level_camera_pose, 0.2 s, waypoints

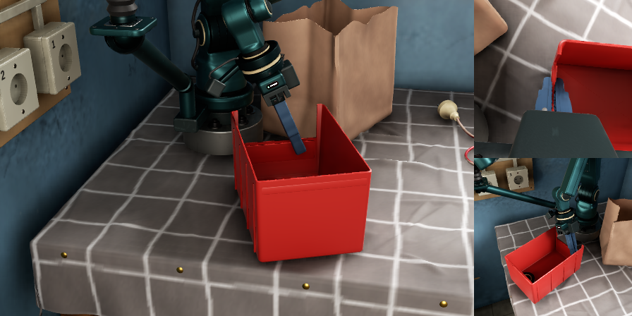R 87 462 973, 38 92 3, 15 -2 -99, 3. Camera 1241, -1 45 90, 100 2 0
R522616493538592503515498401003

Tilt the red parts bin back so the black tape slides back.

R522616493538592503515498401043
